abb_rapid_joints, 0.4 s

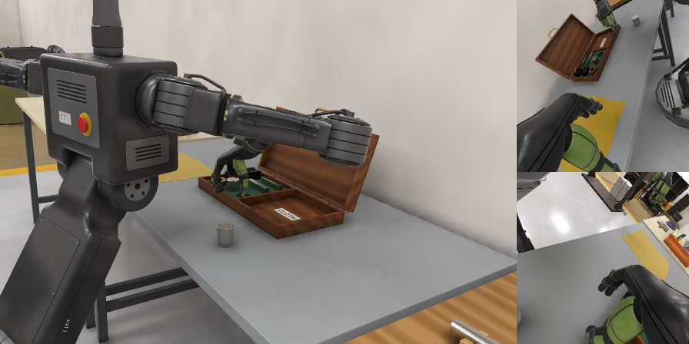R joints 75 56 -89 129 95 -54 -32, 301 -96 97, 0 0 -100, -14 99 0, 56, tips 15 11 124, 23 82 125, 6 83 126, -10 40 66, -21 39 60. L joints 83 119 -82 106 130 -81 -76, 224 493 192, 0 -1 -100, -50 87 -1, 96, tips 15 12 123, 21 -106 124, 4 -106 125, -13 -107 122, -28 -104 102. Torso joints 454. Base. Camera -559 -951 522, 72 63 -29, 67 -74 4
T_ROB_R: MoveAbsJ [75.4,56.4,-88.7,129.0,95.5,-53.8,-32.0], vmax, fine, tool0;
T_ROB_R: g_MoveTo 56.1;
T_ROB_R: Set_thumb [15.2,11.2,124.2];
T_ROB_R: Set_index [23.4,82.1,125.5];
T_ROB_R: Set_middle [6.4,82.5,125.6];
T_ROB_R: Set_ring [-10.3,40.1,65.9];
T_ROB_R: Set_little [-21.1,38.7,59.7];
T_ROB_L: MoveAbsJ [83.2,119.3,-82.2,105.7,130.0,-80.9,-76.2], vmax, fine, tool0;
T_ROB_L: g_MoveTo 96.0;
T_ROB_L: Set_thumb [15.0,12.0,123.1];
T_ROB_L: Set_index [21.1,-105.7,124.2];
T_ROB_L: Set_middle [4.0,-106.2,125.3];
T_ROB_L: Set_ring [-12.6,-106.9,121.5];
T_ROB_L: Set_little [-28.1,-104.4,102.2];
Set_torso [454.1];
Set_base [0.0,0.0,0.0];

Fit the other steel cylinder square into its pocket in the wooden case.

T_ROB_R: MoveAbsJ [73.6,64.3,-87.8,132.6,105.9,-61.7,-54.4], vmax, fine, tool0;
T_ROB_R: g_MoveTo 56.5;
T_ROB_R: Set_thumb [15.3,10.9,124.2];
T_ROB_R: Set_index [23.4,82.3,125.5];
T_ROB_R: Set_middle [6.4,82.7,125.6];
T_ROB_R: Set_ring [-10.3,40.1,65.8];
T_ROB_R: Set_little [-20.8,38.6,59.7];
T_ROB_L: MoveAbsJ [83.2,119.2,-82.2,105.7,130.0,-80.9,-76.2], vmax, fine, tool0;
